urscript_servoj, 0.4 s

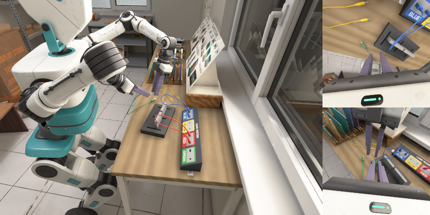R joints 125 14 -112 137 -128 64 110, 395 45 131, 65 37 -67, 49 -87 0, 9. L joints 115 24 -116 84 -48 83 68, 442 96 108, -27 -13 -95, 33 -94 3, 27. Torso joints 224. Base. Camera 417 -762 657, 5 79 -61, 100 -7 0
servoj([2.1779, 0.2391, -1.9507, 2.3850, -2.2322, 1.1153, 1.9282]) # right
rq_move(238) # right
servoj([2.0148, 0.4162, -2.0286, 1.4598, -0.8304, 1.4509, 1.1929]) # left
rq_move(201) # left
set_torso([0.224])
set_base([0.000, 0.000, 0.0000])

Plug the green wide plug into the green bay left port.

servoj([2.1805, 0.2398, -1.9485, 2.3841, -2.2271, 1.1143, 1.9254]) # right
rq_move(254) # right
servoj([2.0752, 0.5021, -2.1070, 1.6923, -1.0392, 1.3014, 1.1262]) # left
rq_move(190) # left
set_torso([0.223])
set_base([0.000, 0.000, -0.0004])
